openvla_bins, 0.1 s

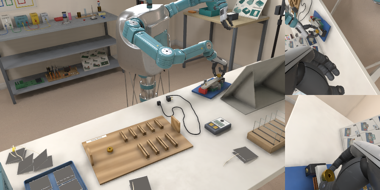R 481 -127 1590, 5 86 50, 100 -3 -5, 15, tips 17 26 124, 15 68 125, 7 45 70. L 632 -491 1807, 72 63 30, 44 -74 51, 22, tips 15 -28 124, 24 -65 125, 7 -66 125. Base. Camera 785, -6 -86 -50

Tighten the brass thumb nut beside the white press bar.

128 128 128 128 128 128 45 123 129 128 133 127 128 128 128 128 128 128 128 128 128 128 58 128 128 128 128 128 128 128 128 128 128 128 128
